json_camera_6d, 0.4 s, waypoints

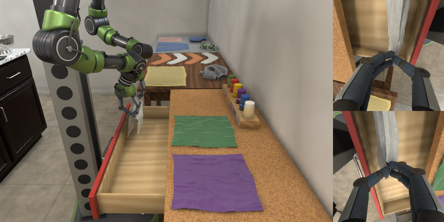R -155 11 1099, 20 88 43, 98 -16 -12, 0, tips 0 -5 143, 12 9 145, -12 9 145. L -137 -79 1273, 20 88 43, -98 16 12, 0, tips 0 17 144, 12 4 145, -12 4 145. Base. Camera 1369, -2 -89 -45
{"right": {"position": [-0.155, 0.011, 1.099], "rotation": [0.036, -0.450, 0.892, 0.979, -0.163, -0.122], "gripper": 0.000, "thumb": [0.000, -0.005, 0.143], "index": [0.012, 0.009, 0.145], "middle": [-0.012, 0.009, 0.145]}, "left": {"position": [-0.137, -0.079, 1.273], "rotation": [-0.035, 0.450, -0.892, -0.979, 0.164, 0.121], "gripper": 0.000, "thumb": [0.000, 0.017, 0.144], "index": [0.012, 0.004, 0.145], "middle": [-0.012, 0.004, 0.145]}, "base": [0.000, 0.000, 0.000]}

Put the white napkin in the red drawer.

{"right": {"position": [-0.189, 0.053, 1.127], "rotation": [0.036, -0.452, 0.891, 0.999, 0.032, -0.024], "gripper": 0.000, "thumb": [0.000, 0.000, 0.141], "index": [0.012, 0.005, 0.144], "middle": [-0.012, 0.005, 0.143]}, "left": {"position": [-0.170, -0.036, 1.302], "rotation": [-0.039, 0.446, -0.894, -0.999, -0.039, 0.024], "gripper": 0.000, "thumb": [0.000, 0.012, 0.142], "index": [0.012, 0.008, 0.143], "middle": [-0.012, 0.008, 0.142]}, "base": [0.000, 0.000, 0.000]}
